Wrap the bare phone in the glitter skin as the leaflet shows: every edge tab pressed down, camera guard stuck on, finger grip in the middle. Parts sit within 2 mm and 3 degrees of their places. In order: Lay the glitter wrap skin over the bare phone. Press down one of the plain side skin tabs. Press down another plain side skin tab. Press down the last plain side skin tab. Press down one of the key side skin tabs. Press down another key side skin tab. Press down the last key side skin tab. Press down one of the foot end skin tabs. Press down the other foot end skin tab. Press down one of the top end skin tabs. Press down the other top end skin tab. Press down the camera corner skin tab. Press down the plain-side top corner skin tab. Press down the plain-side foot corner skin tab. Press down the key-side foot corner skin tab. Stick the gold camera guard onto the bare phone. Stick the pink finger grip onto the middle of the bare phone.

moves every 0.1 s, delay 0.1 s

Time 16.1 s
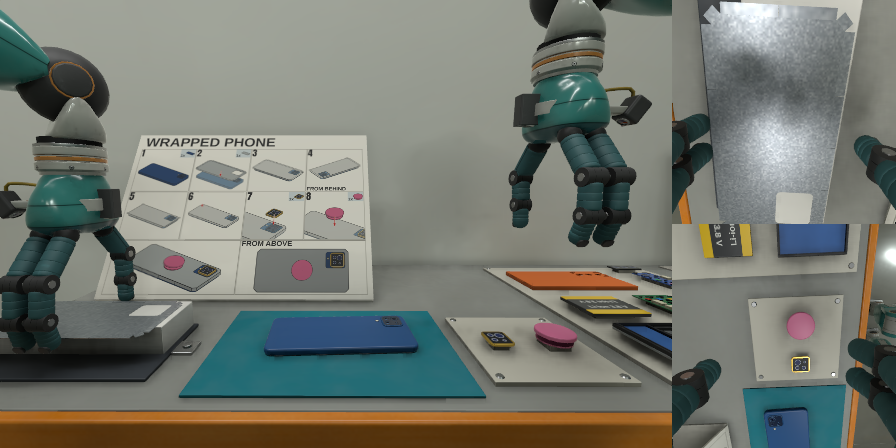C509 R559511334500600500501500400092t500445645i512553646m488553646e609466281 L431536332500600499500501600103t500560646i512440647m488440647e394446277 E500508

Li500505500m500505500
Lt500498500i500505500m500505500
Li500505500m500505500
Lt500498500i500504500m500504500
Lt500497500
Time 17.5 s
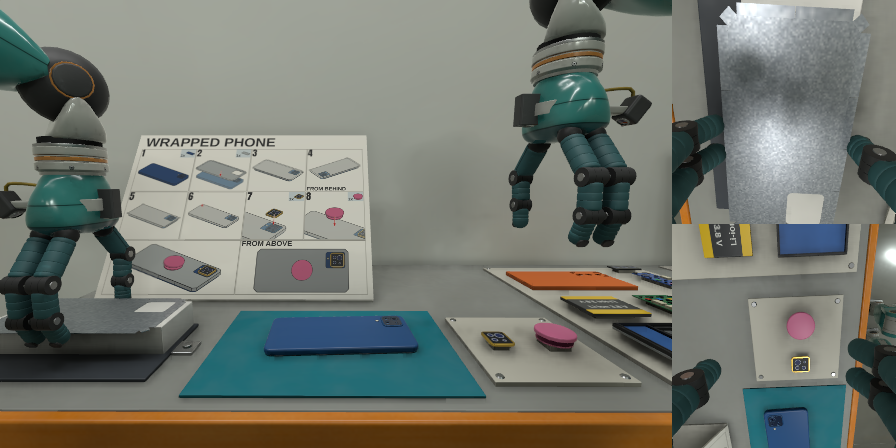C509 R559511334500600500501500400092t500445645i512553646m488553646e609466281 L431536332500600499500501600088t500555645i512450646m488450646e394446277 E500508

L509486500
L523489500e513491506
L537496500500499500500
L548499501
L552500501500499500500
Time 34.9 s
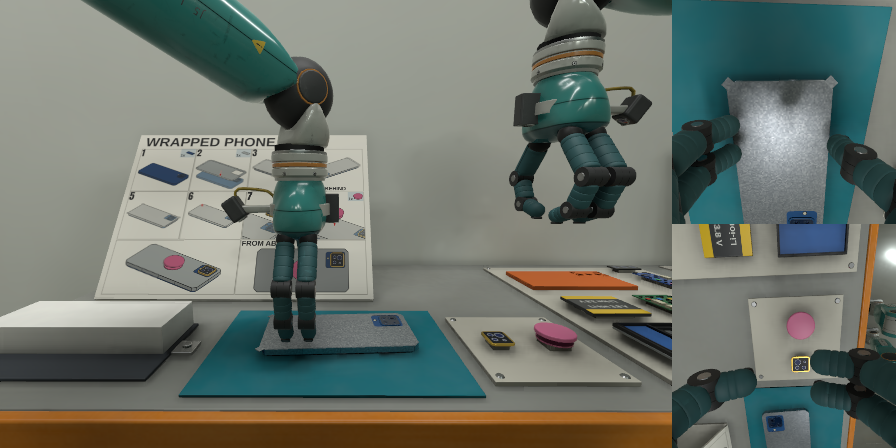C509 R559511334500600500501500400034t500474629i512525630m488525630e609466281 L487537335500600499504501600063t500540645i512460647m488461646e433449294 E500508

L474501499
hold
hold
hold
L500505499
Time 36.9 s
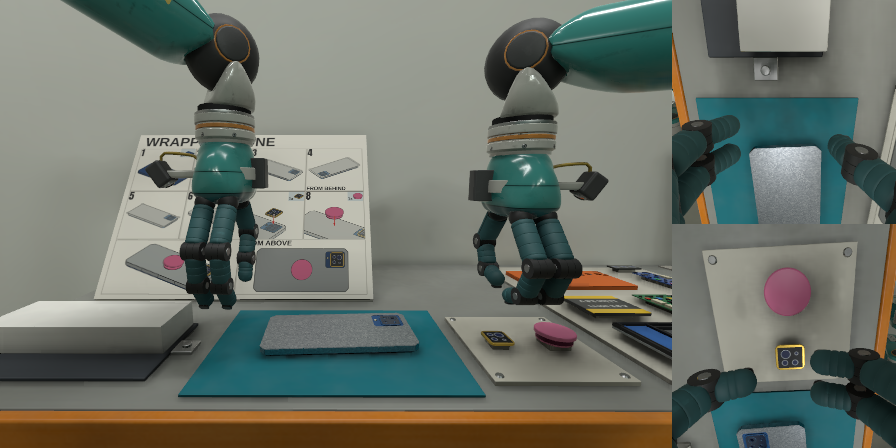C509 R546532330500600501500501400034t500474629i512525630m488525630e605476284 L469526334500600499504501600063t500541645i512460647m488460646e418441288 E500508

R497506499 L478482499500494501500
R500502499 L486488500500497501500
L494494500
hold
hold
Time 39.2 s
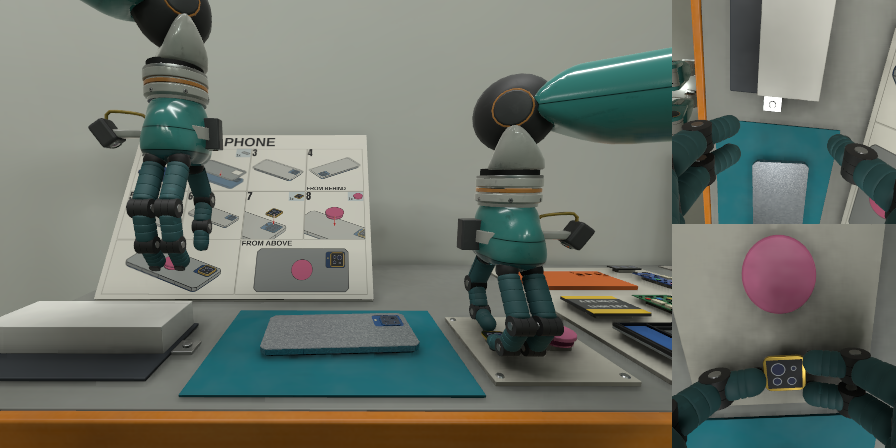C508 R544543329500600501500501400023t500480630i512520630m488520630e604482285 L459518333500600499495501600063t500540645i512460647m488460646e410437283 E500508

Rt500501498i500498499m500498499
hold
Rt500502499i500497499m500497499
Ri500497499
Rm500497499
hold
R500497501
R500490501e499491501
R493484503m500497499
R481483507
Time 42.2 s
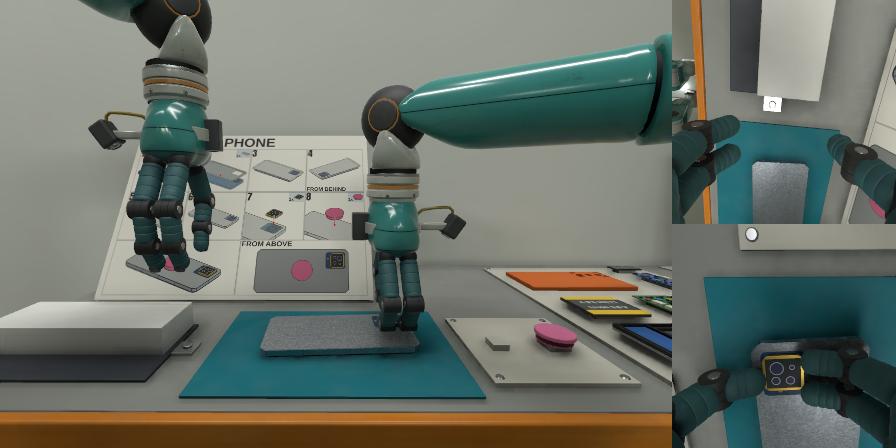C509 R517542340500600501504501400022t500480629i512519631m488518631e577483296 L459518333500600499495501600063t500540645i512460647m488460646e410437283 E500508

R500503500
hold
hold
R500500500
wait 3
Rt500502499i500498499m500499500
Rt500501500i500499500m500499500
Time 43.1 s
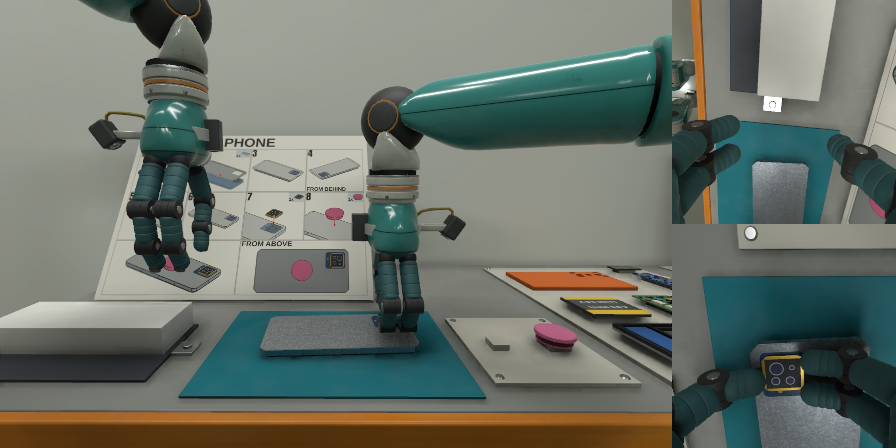C508 R516542340500600501504501400022t500479629i512518631m488518630e577483296 L459518333500600499495501600063t500540645i512460647m488460646e410437283 E500508

Rt500499500i500501500m500501500
Rt500497500i500503500m500503500
Rt500495500i500505500m500504500
Rt500495500i500507500m500507500
Rt500496500i500505500
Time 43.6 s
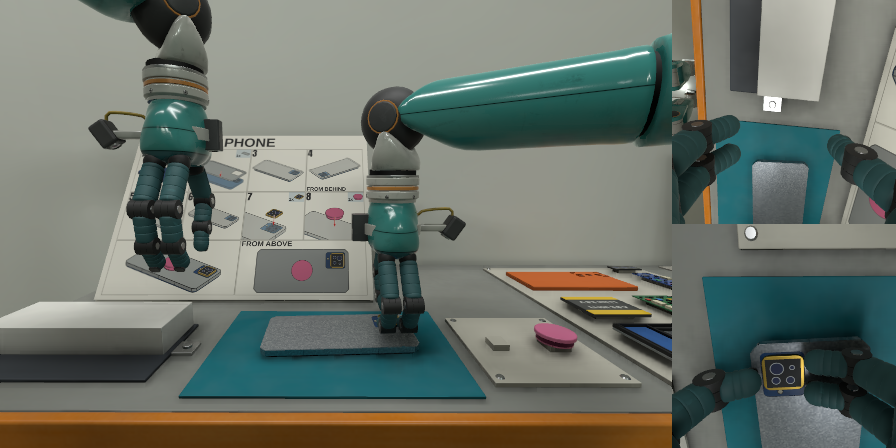C509 R516542340500600501504501400029t500476629i512522631m488521631e577483296 L459518333500600499495501600063t500540645i512460647m488460646e410437283 E500508

hold
hold
hold
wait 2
R500493500t500494501i500506500m500506500
R502485499
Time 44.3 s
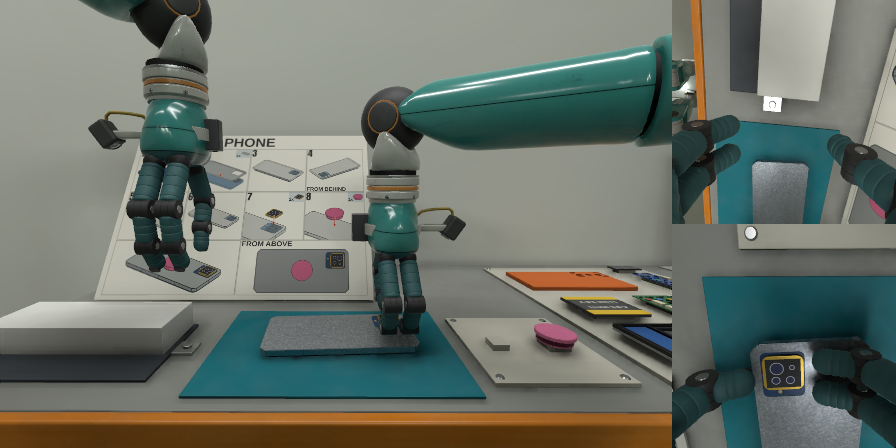C509 R516542340500600501504501400036t500473629i512526631m488526631e577483296 L459518333500600499495501600063t500540645i512460647m488460646e410437283 E500508

R512478497
R524476494t500498500
R538484491499501500500
R548496488499502500500
R553501487499502500500
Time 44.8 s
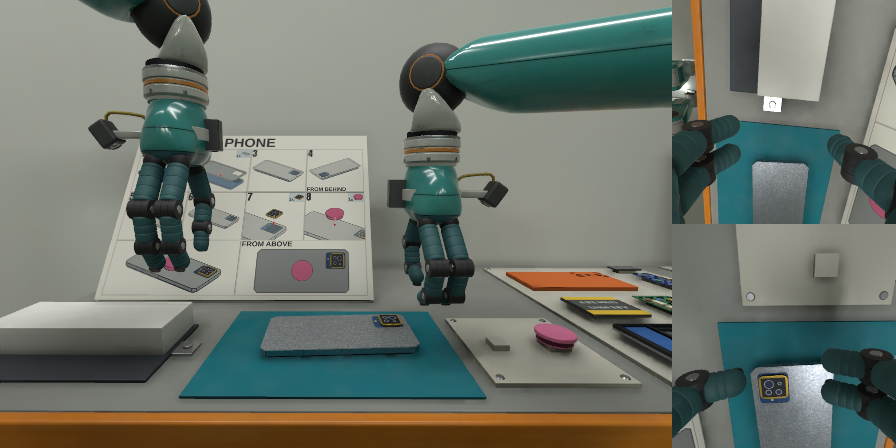C509 R526532337500600501504501400048t500467630i512532631m488532631e587479293 L459518333500600499495501600063t500540645i512460647m488460646e410437283 E500508

R553501487499502500500e544495477
R549501487500502500500e539493476
R543501489
R532500492499501500500
R521501494
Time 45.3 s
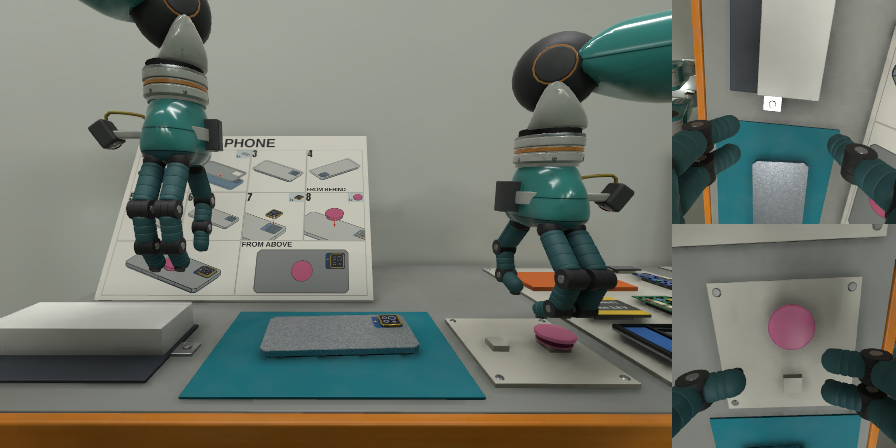C508 R555533330500600501500501400048t500467630i512532631m488532631e610477281 L459518333500600499495501600063t500540645i512460647m488460646e410437283 E500508

R510500498
hold
hold
hold
R500508500
R500515500
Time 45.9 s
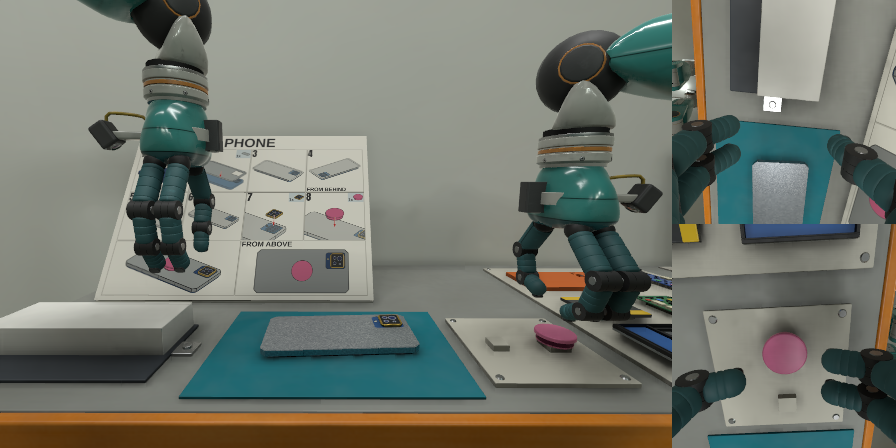C509 R559533329500600500500500400048t500467630i512532631m488532631e613476278 L459518333500600499495501600063t500540645i512460647m488460646e410437283 E500508

R500517500
R499515500
R500514500
R500511500
R500506500
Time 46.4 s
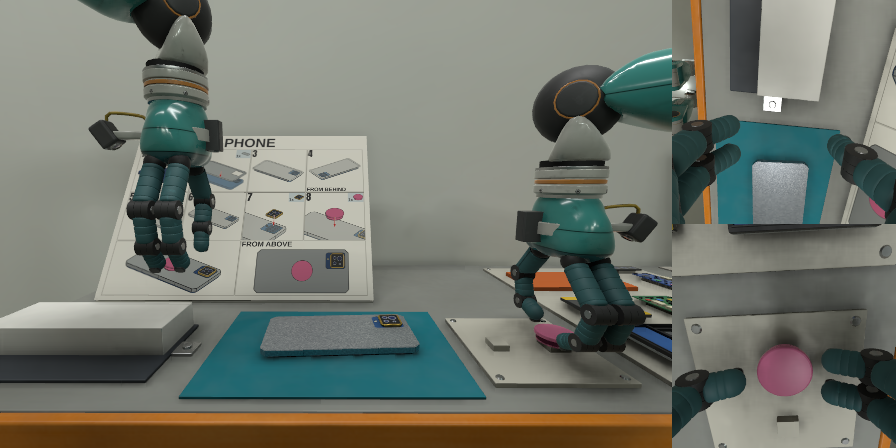C509 R559541329500600500500500400048t500467630i512532631m488532631e613480278 L459518333500600499495501600063t500540645i512460647m488460646e410437283 E500508

hold
hold
Rt500504500i500496500m500496500
Rm500495500
Rt500504500i500495500m500495500
Rt500506500i500495500m500495500
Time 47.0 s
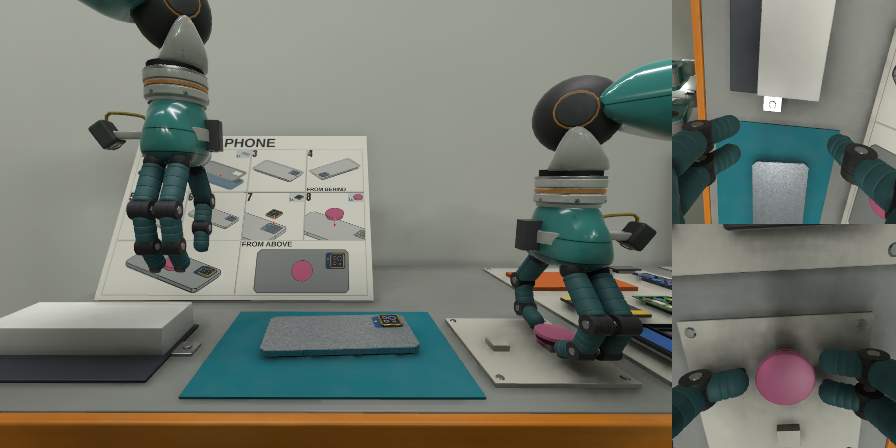C509 R559543329500600500500500400043t500469630i512529631m488529631e613481278 L459518333500600499495501600063t500540645i512460647m488460646e410437283 E500508

Ri500495500m500495500
Ri500495500m500495500
Rt500498500i500495500m500495500
Rt500499499i500499499m500499499
Rt500502498i500498498m500498498
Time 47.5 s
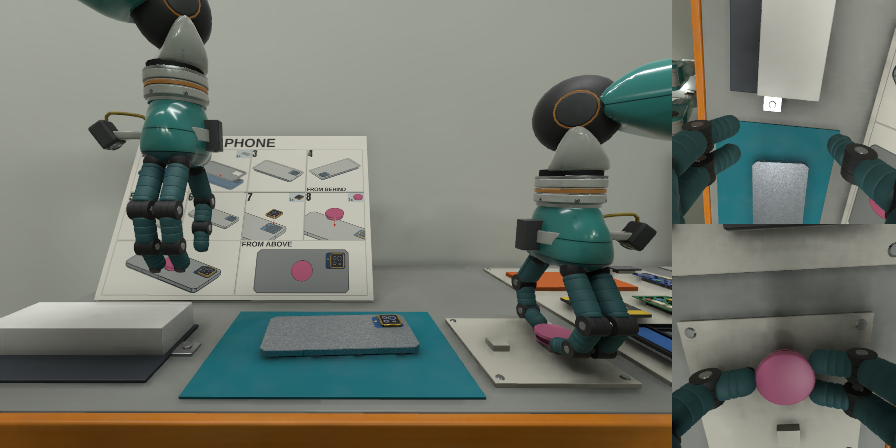C509 R559543329500600500500500400033t500474630i512523631m488523631e613481278 L459518333500600499495501600063t500540645i512460647m488460646e410437283 E500508

Rt500505498i500496498m500496498
Rt500506498i500495498m500495498
Rt500506498i500493498m500494498
Rm500494498
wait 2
R499492501
R495484501
R481484502
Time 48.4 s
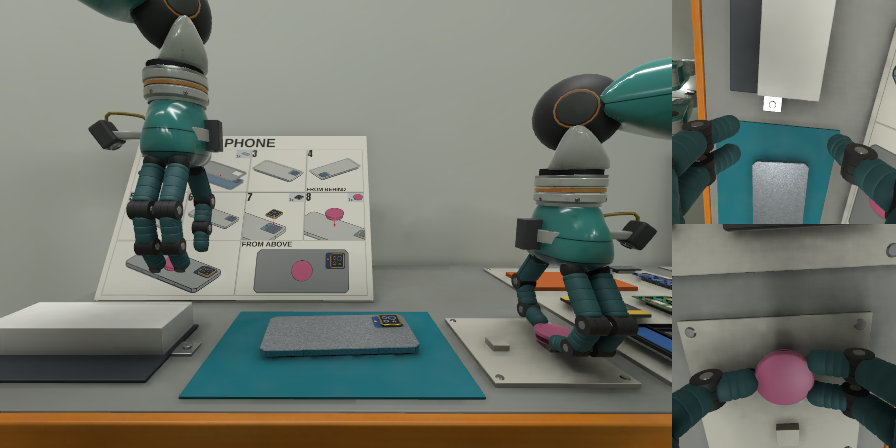C509 R559541329500600500500500400030t500475629i512522630m488522630e613480278 L459518333500600499495501600063t500540645i512460647m488460646e410437283 E500508

R466488503
R455493504500499499500
R449498505e464501524
R447500505500499500500e460501523
R447500505e458502520
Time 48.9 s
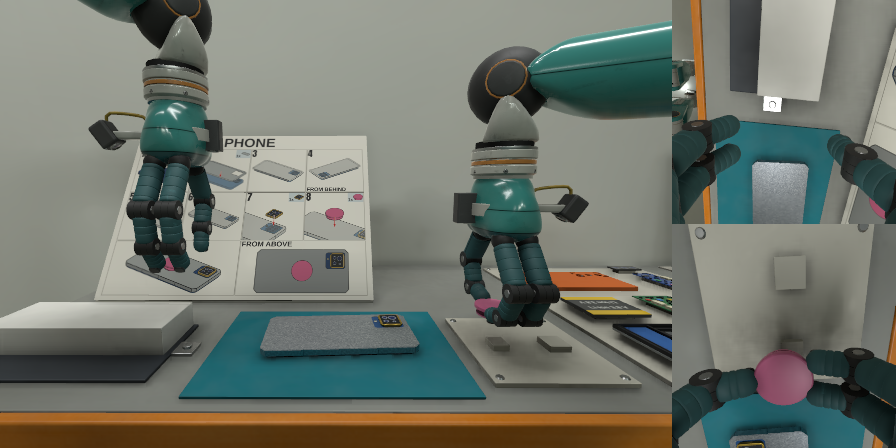C509 R543536331500600500501500400030t500475629i512522630m488521630e600480287 L459518333500600499495501600063t500540645i512460647m488460646e410437283 E500508

R447499505500498501500
R448500505
R453501504501499500500
R459501504501499500500
R469503503
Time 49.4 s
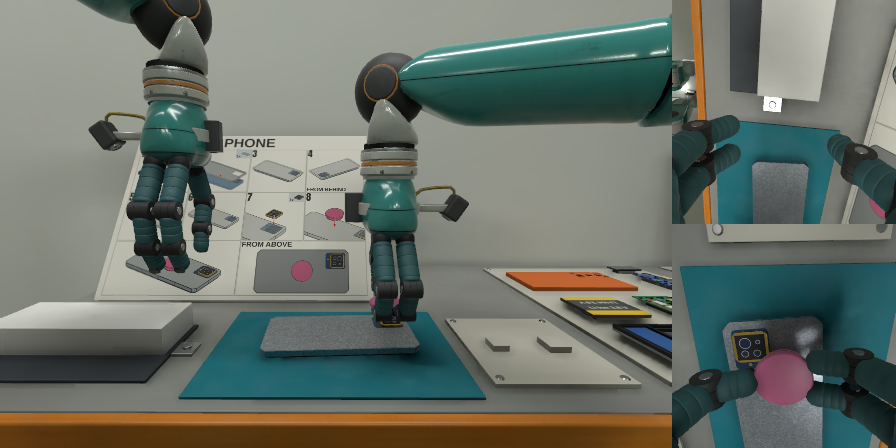C509 R514536333500600499503499400030t500475629i512522630m488521630e576481296 L459519333500600499495501600063t500540645i512460647m488460646e410437283 E500508

R478507502
R487512501
R494513500
R498509500
hold
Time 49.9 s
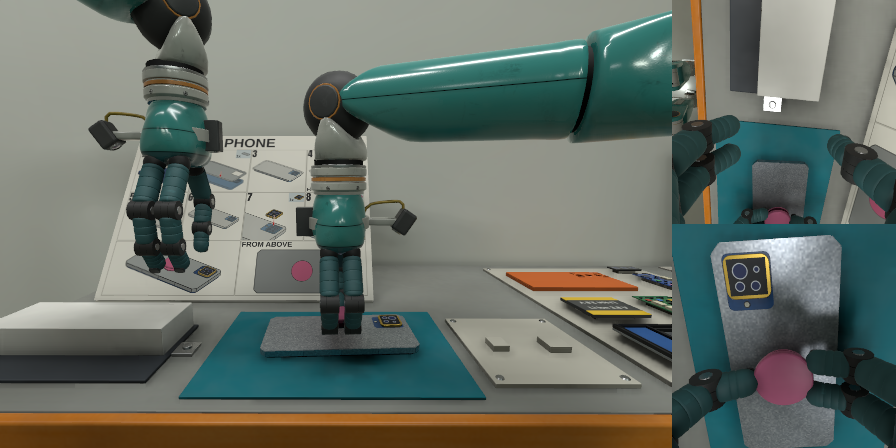C509 R501541334500600500504500400030t500475629i512522630m488521630e566484297 L459518333500600499495501600063t500540645i512460647m488460646e410437283 E500508

hold
hold
R500502500500499500500
R500504500
R500504500
R500503500
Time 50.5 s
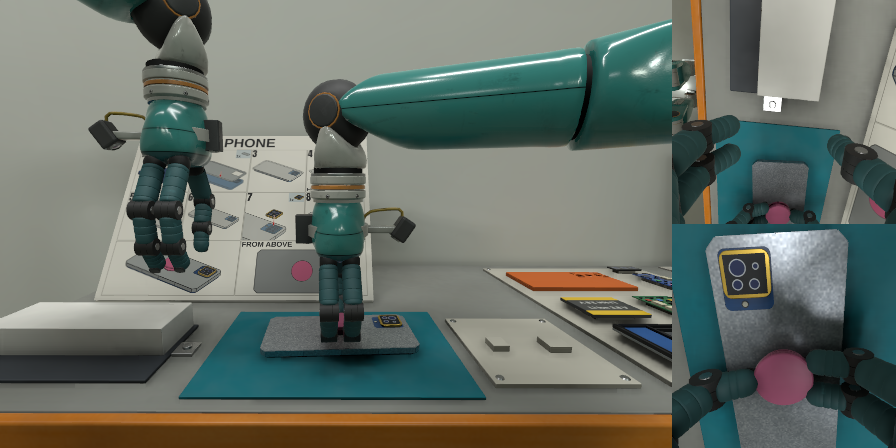C509 R501542335500600500505500400030t500475629i512522630m488521630e566484297 L459518333500600499495501600063t500540645i512460647m488460646e410437283 E500508

R500502500
R500502500
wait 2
Rt500503499i500497499m500498499
Rt500500501i500500501m500499500
Rt500499500i500502500m500501500
Rt500497500i500503500m500503500
Rt500496500i500504500m500504500
R500502500t500493500i500508500m500508500
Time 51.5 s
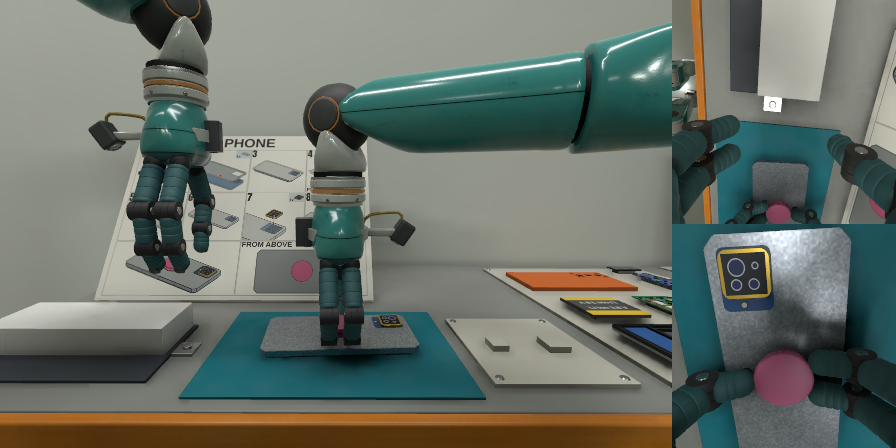C508 R501543335500600500505500400034t500473629i512524630m488523630e566485297 L459519333500600499495501600063t500540645i512460647m488460646e410437283 E500508

Rt500493501i500509501m500509501
Rt500494501i500509501m500509501
Rt500496501i500507501m500507501
Rt500497502
Rt500501502i500500501m500500501
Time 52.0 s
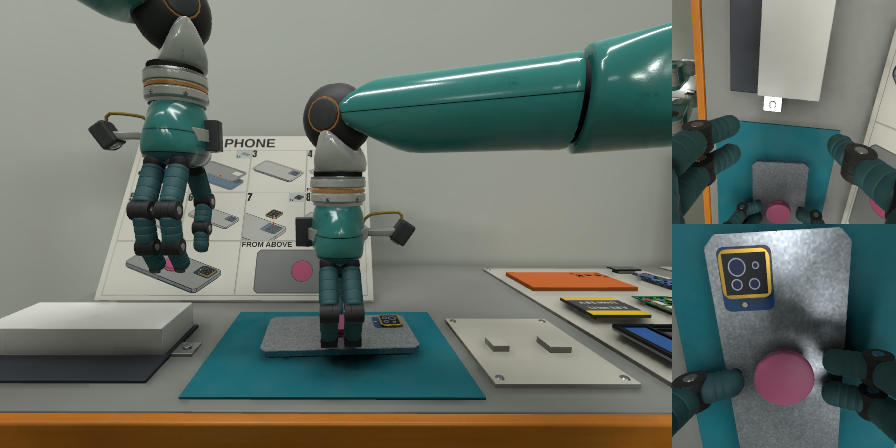C508 R501543335500600500505500400051t500465629i512533630m488533630e566485297 L459518333500600499495501600063t500540645i512460647m488460646e410437283 E500508

Rt500505501i500496500m500496500
Rt500507499i500493499m500493499
Rt500507499
Rt500505498
R500497500t500502500i500499501m500499501
R500489500t500497504i500504504m500504504
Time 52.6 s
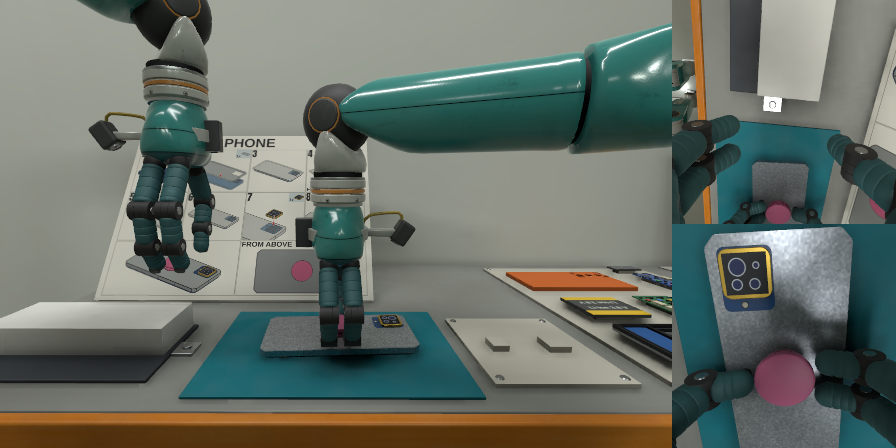C509 R501543335500600500505500400037t500473628i512527629m488527629e566485297 L459518333500600499495501600063t500540645i512460647m488460646e410437283 E500508

R503476500t500490508i500508507m500509507
R509465499t500489507i500509507m500509507e509479501
R521464499t500494501i500505502m500505502e520478500
R536471498t500494506i500510511m500510511
R547479497t500483510i500517510m500517510
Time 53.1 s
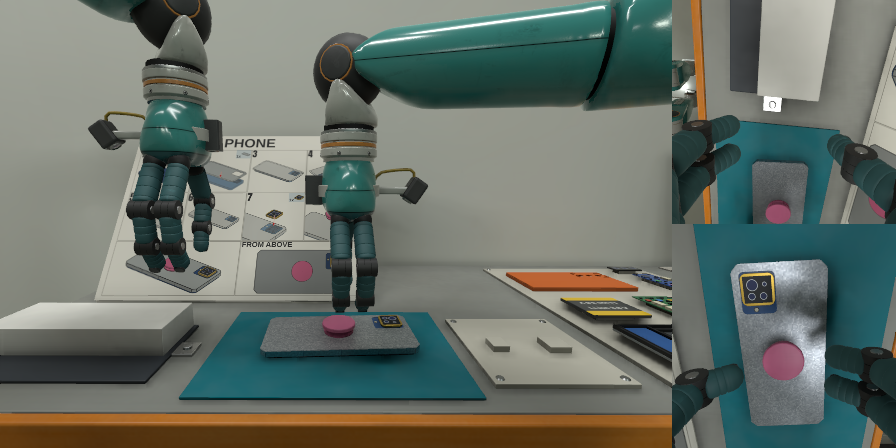C509 R504531334500600501505501400054t500464636i512535637m488535637e570477297 L459518333500600499495501600063t500540645i512460647m488460646e410437283 E500508

R550481498i500515507m500515507
R548484497i500509502m500509502
R544485497
R536488498t500498500
R526492499i500501500
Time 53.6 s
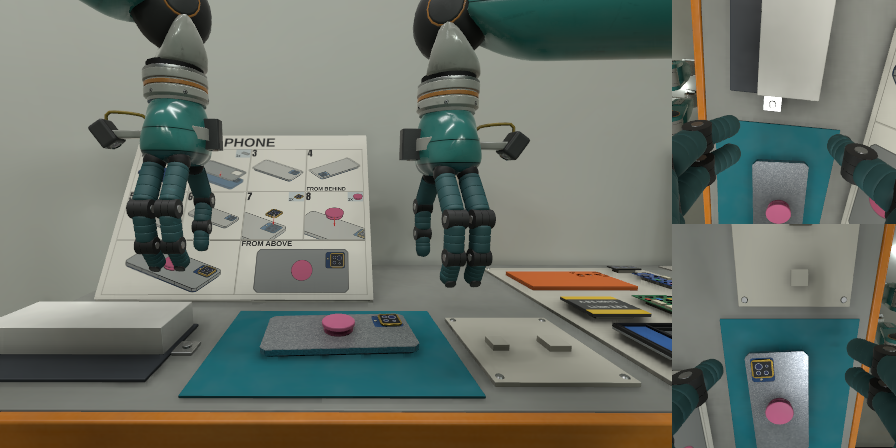C509 R531519333499600501505501400090t500446646i512553647m488553647e592473291 L459518333500600499495501600063t500540645i512460647m488460646e410437283 E500508

R515496499
hold
hold
hold
hold
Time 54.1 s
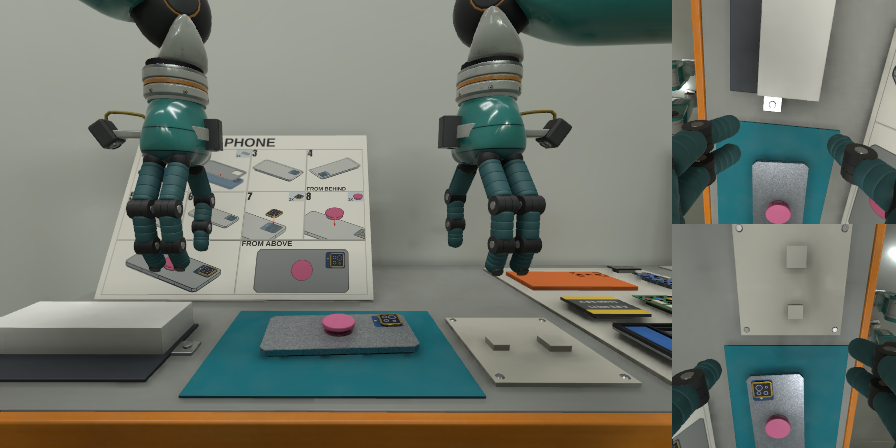C509 R538517332500600500505500400092t500445645i512554647m488554647e598471289 L459518333500600499495501600063t500540645i512460647m488460646e410437283 E500508

hold
hold
hold
hold
hold
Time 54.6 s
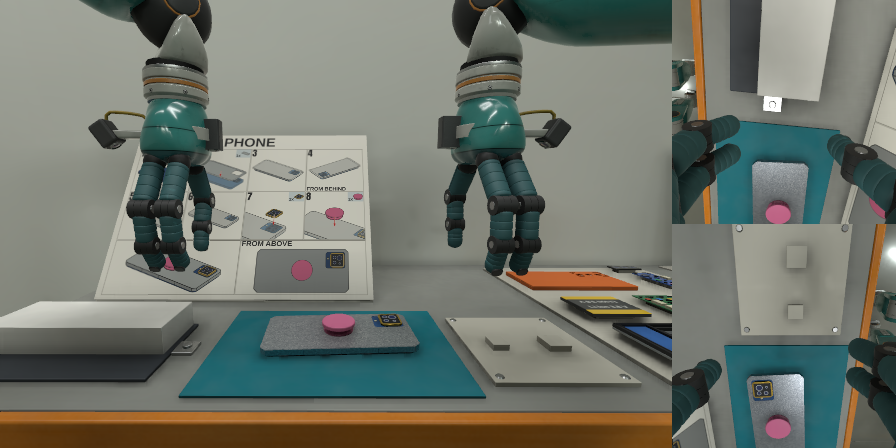C509 R538517332500600500505500400092t500445645i512554647m488554647e598471289 L459518333500600499495501600063t500540645i512460647m488460646e410437283 E500508

hold
hold
hold
hold
hold
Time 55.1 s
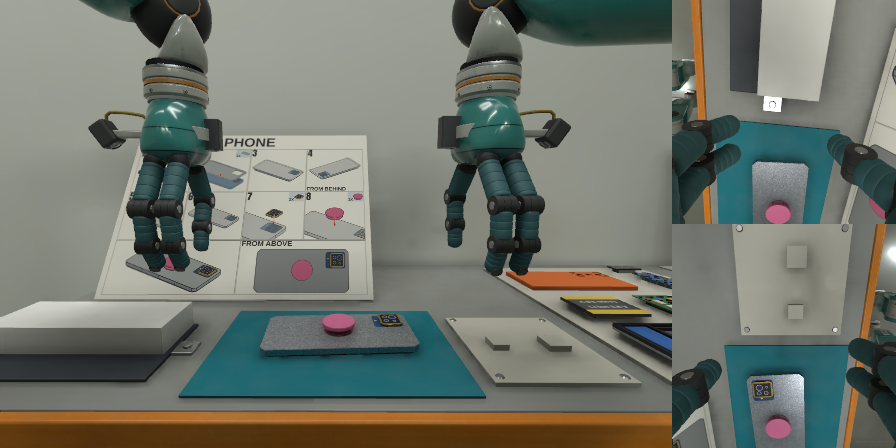C509 R538517332500600500505500400092t500445645i512554647m488554647e598471289 L459518333500600499495501600063t500540645i512460647m488460646e410437283 E500508

done
